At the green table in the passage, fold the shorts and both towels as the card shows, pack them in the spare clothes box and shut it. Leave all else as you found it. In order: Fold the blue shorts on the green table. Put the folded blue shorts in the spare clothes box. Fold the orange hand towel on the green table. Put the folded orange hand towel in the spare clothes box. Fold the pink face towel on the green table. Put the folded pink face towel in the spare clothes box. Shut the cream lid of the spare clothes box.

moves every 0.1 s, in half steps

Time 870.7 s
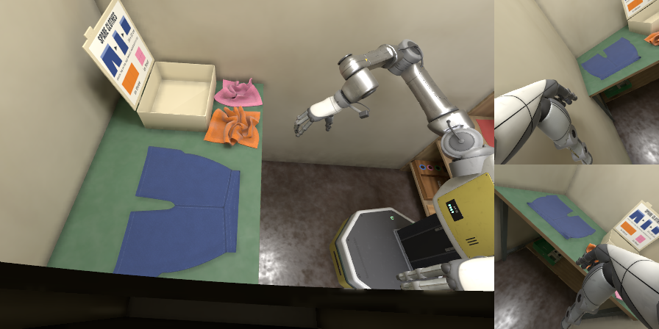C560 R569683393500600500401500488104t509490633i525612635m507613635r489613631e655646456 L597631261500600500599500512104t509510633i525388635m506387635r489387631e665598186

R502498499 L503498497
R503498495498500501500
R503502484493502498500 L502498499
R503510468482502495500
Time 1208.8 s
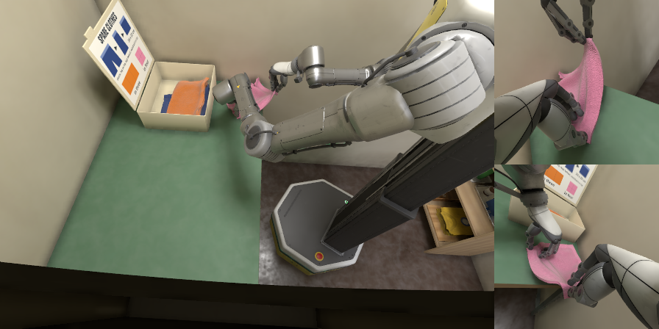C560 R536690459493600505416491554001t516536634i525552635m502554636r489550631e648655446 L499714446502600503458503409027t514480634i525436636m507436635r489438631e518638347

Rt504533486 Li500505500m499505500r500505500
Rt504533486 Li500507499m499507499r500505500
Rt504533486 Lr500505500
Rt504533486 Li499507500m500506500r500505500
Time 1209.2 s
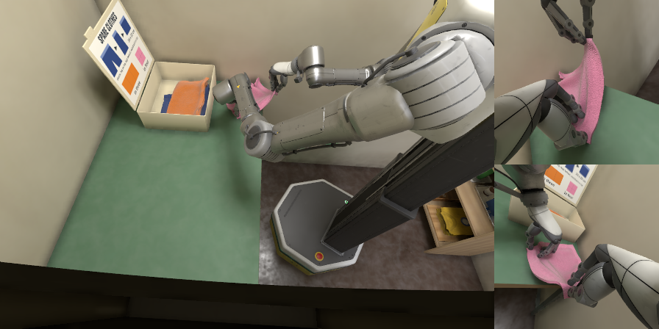C560 R536690459493600505416491554001t516536634i525552635m502554636r489550631e648655446 L499714446502600503458503409022t514480634i526442636m506442636r489444631e518638347

Rt504533486 Li499506500m500505500r500505500
Rt504533486 Li499506499m500505500
Rt504533486 Lt501490499i499505498m500502498
Rt504533486 Lt503476496i497510496m500506497
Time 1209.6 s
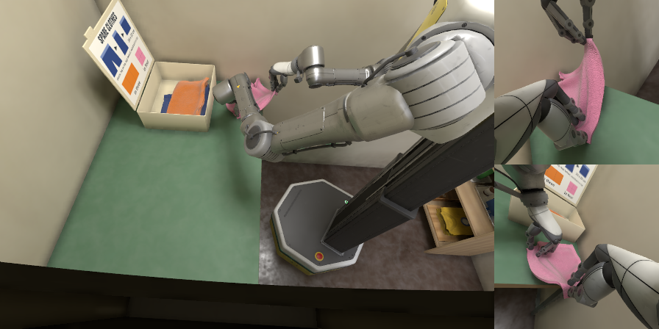C560 R536690459493600505416491554001t516536634i525552635m502554636r489550631e648655446 L499714446502600503458504409016t514479634i525448635m506446636r489448632e518638347

Rt504533486 Lt504465490i496515493m499509495
Rt504533486 Lt504466488i496514492m499511495
Rt504533486 Lt503469488m499509496
Rt504533486 Lt503469488
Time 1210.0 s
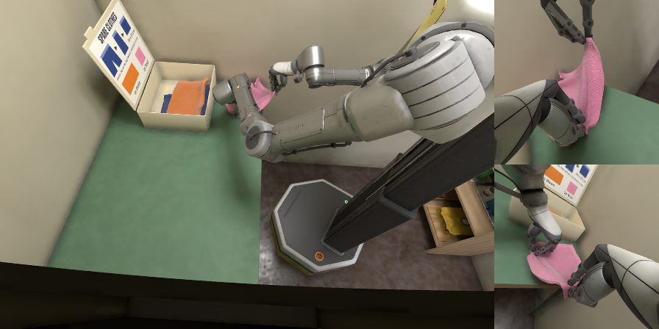C560 R536690459493600505416491554001t516536634i525552635m502554636r489550631e648655446 L498715446502600503458503409000t516468633i524451634m505451633r489448632e518638347

Rt504533486 Lt503470488i495515492
Rt504533486 Lt503470489
Rt504533486 Lt503470489
Rt504533486 Lt503470488
Rt504533486 Lt503470488
Rt504533486 Lt503470488
Rt504533486 Lt503470488
Rt504533486 Lt503470488
Rt504533486 Lt503470488
Rt504533486 Lt503470488
Rt504533486 Lt503470488
Rt504533486 Lt503470488
Rt504533486 Lt503470488
Rt504533486 Lt503470488
Rt504533486 Lt503470488
Rt504533486 Lt503470488
Rt504533486 Lt503470488
Rt504533486 Lt503470488
Rt504533486 Lt503470488
Rt504533486 Lt503470488
Rt504533486 Lt503470488
Rt504533486 Lt503470488
Rt504533486 Lt503470488
Rt504533486 L501494497t503470488
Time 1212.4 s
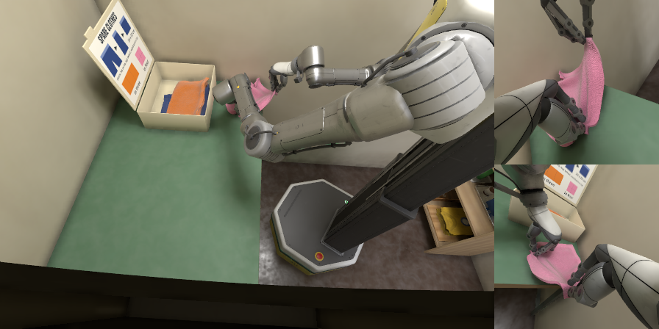C560 R536690459493600505416491554001t516536634i525552635m502554636r489550631e648655446 L498714446502600503458503409000t516465633i525450634m504451634r489449631e518638347

Rt504533486 L501484497500498500500t503470488
Rt504533486 L501478497t503470488
Rt504533486 L499476496500498500500t503470488
Rt504533486 L498474494500498500500t503470488
